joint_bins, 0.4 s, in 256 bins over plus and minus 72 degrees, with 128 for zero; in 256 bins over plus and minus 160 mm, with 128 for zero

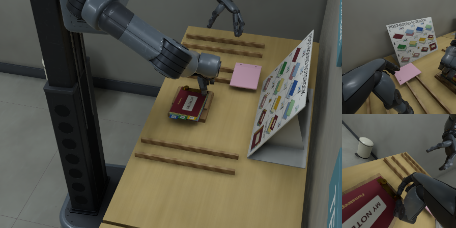R joints 65 37 -107 103 69 -19 -13, 390 47 46, 1 -1 -100, -13 99 -1, 4, tips 17 31 107, 25 58 109, 6 45 64, -14 43 57. L joints -16 67 -8 118 85 -43 6, 435 299 158, -17 -45 -88, -96 27 5, 96, tips 17 12 122, 29 -105 124, 6 -107 125, -18 -107 121. Torso joints 851. Base. Camera 551 -1443 1288, -14 73 -67, 98 17 -2

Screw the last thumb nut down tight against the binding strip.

75 130 166 134 49 96 197 0 128 128 128 128 128 128 128 128 128 128 128 128 128 128 128 128 129 128 127 255 128 128 128 128 128 128 128 128 128 128 128 128 128 128 128 128
